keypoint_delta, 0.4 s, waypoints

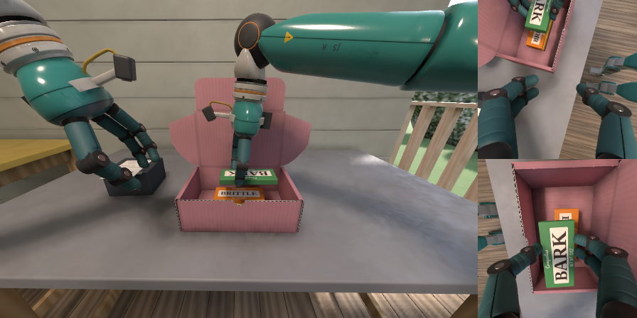R 0 156 309, -12 99 2, -1 -2 100, 46, tips 0 -31 145, 12 32 146, -12 32 146. L -153 105 223, 39 91 16, 21 8 -97, 59, tips 0 39 146, 12 -37 146, -12 -37 147. Base. Head 0 22. Camera 265, 0 37 93, 100 0 0

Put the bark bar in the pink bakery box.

R490525514499500516501501486t500528490i500476494m500480495 L500500500501500496499499505t500500500i500500500m500500500 B500500500
